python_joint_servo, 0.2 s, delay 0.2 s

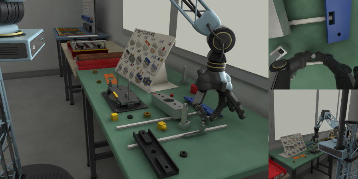R joints 26 61 1 73 -2 47 -23, 796 -353 37, -1 0 -100, 100 -2 -1, 6, tips 0 -16 175, 30 117 164, 0 14 178, -30 116 164. Torso joints 606. Base. Camera 371 -1009 423, 20 91 -36, 98 -21 1
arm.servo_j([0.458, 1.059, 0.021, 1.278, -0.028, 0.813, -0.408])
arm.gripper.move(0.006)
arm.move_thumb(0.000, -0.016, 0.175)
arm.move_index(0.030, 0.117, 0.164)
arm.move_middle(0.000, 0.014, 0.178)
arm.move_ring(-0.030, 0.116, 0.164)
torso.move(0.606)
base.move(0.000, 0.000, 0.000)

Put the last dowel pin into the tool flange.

arm.servo_j([0.455, 0.981, 0.021, 1.318, -0.027, 0.850, -0.406])
arm.gripper.move(0.000)
arm.move_thumb(0.000, -0.003, 0.169)
arm.move_index(0.030, 0.104, 0.172)
arm.move_middle(0.000, -0.008, 0.168)
arm.move_ring(-0.030, 0.103, 0.173)
